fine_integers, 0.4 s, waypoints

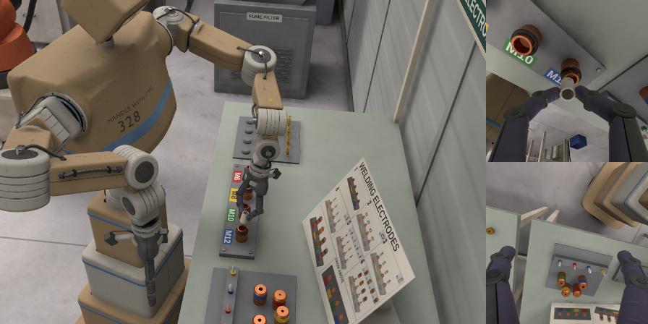R 318 -344 274, 0 0 -100, -50 87 0, 126, tips 0 -74 146, 0 74 147. L 384 49 115, -13 -22 -97, 87 -49 -1, 15, tips 0 17 146, 0 -14 146. Base. Camera 758 -942 1245, -27 70 -66, 92 39 4
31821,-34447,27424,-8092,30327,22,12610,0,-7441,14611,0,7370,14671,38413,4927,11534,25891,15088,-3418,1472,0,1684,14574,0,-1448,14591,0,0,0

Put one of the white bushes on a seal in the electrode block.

31810,-34387,27445,-8097,30329,9,12610,0,-7436,14613,0,7360,14675,38688,3786,10614,25853,15076,-3353,31,0,828,14285,0,-290,14156,20,-7,-2
